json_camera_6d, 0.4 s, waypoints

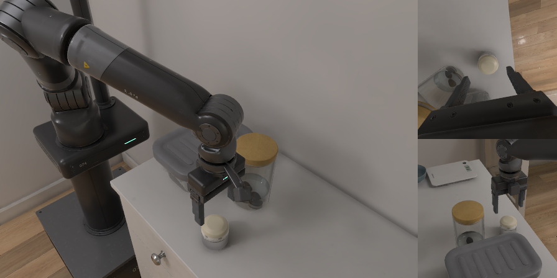R 16 142 679, 0 77 64, -74 43 -52, 84. Camera 664, 0 -77 -64
{"arm": {"position": [0.016, 0.142, 0.679], "rotation": [0.672, 0.472, -0.571, -0.740, 0.432, -0.515], "gripper": 0.084}}

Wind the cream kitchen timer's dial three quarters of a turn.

{"arm": {"position": [0.016, 0.155, 0.691], "rotation": [0.668, 0.475, -0.573, -0.744, 0.425, -0.515], "gripper": 0.084}}
